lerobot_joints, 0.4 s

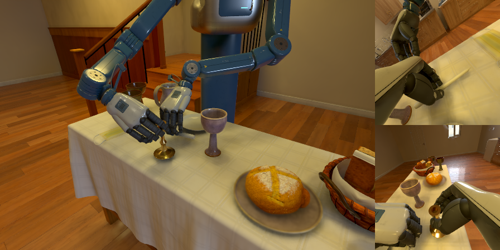R joints 23 43 -18 64 100 -75 -32, 682 -420 136, -34 57 -75, 86 50 -1, 29, tips 20 39 176, 30 94 179, 6 86 178, -17 84 173, -39 87 155. L joints 40 -9 -86 72 8 -58 55, 554 -380 51, 3 -4 -100, -79 61 -5, 10, tips 22 -50 176, 29 -81 179, 5 -81 177, -17 -79 172, -39 -79 155. Torso joints 603. Camera 1370 -366 492, -89 7 -46, 9 100 -3
{"right_j1.pos": 23.4, "right_j2.pos": 43.1, "right_j3.pos": -18.3, "right_j4.pos": 63.9, "right_j5.pos": 100.3, "right_j6.pos": -75.2, "right_j7.pos": -32.5, "right_grip.pos": 22, "right_thumb_x.pos": 20.0, "right_thumb_y.pos": 39.2, "right_thumb_z.pos": 175.9, "right_index_x.pos": 29.7, "right_index_y.pos": 94.2, "right_index_z.pos": 178.6, "right_middle_x.pos": 5.8, "right_middle_y.pos": 85.6, "right_middle_z.pos": 177.8, "right_ring_x.pos": -17.4, "right_ring_y.pos": 84.1, "right_ring_z.pos": 172.7, "right_little_x.pos": -39.5, "right_little_y.pos": 86.9, "right_little_z.pos": 155.1, "left_j1.pos": 40.4, "left_j2.pos": -8.7, "left_j3.pos": -86.3, "left_j4.pos": 72.4, "left_j5.pos": 8.2, "left_j6.pos": -57.9, "left_j7.pos": 54.9, "left_grip.pos": 8, "left_thumb_x.pos": 21.7, "left_thumb_y.pos": -49.8, "left_thumb_z.pos": 176.2, "left_index_x.pos": 29.2, "left_index_y.pos": -81.4, "left_index_z.pos": 178.5, "left_middle_x.pos": 5.2, "left_middle_y.pos": -81.3, "left_middle_z.pos": 177.4, "left_ring_x.pos": -17.4, "left_ring_y.pos": -79.2, "left_ring_z.pos": 172.4, "left_little_x.pos": -39.4, "left_little_y.pos": -78.8, "left_little_z.pos": 155.3, "t1.pos": 603.4}

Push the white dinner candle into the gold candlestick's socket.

{"right_j1.pos": 16.6, "right_j2.pos": 46.4, "right_j3.pos": -15.9, "right_j4.pos": 75.3, "right_j5.pos": 100.8, "right_j6.pos": -71.0, "right_j7.pos": -25.5, "right_grip.pos": 10, "right_thumb_x.pos": 24.0, "right_thumb_y.pos": 65.3, "right_thumb_z.pos": 168.9, "right_index_x.pos": 28.8, "right_index_y.pos": 77.2, "right_index_z.pos": 173.4, "right_middle_x.pos": 6.3, "right_middle_y.pos": 79.5, "right_middle_z.pos": 174.8, "right_ring_x.pos": -17.9, "right_ring_y.pos": 84.1, "right_ring_z.pos": 172.7, "right_little_x.pos": -38.9, "right_little_y.pos": 86.8, "right_little_z.pos": 155.1, "left_j1.pos": 40.2, "left_j2.pos": 1.4, "left_j3.pos": -83.4, "left_j4.pos": 89.5, "left_j5.pos": 10.0, "left_j6.pos": -56.7, "left_j7.pos": 63.9, "left_grip.pos": 0, "left_thumb_x.pos": 22.7, "left_thumb_y.pos": -74.8, "left_thumb_z.pos": 167.2, "left_index_x.pos": 28.5, "left_index_y.pos": -66.1, "left_index_z.pos": 173.0, "left_middle_x.pos": 5.7, "left_middle_y.pos": -74.1, "left_middle_z.pos": 173.9, "left_ring_x.pos": -17.1, "left_ring_y.pos": -76.9, "left_ring_z.pos": 171.6, "left_little_x.pos": -39.3, "left_little_y.pos": -78.8, "left_little_z.pos": 155.3, "t1.pos": 603.8}
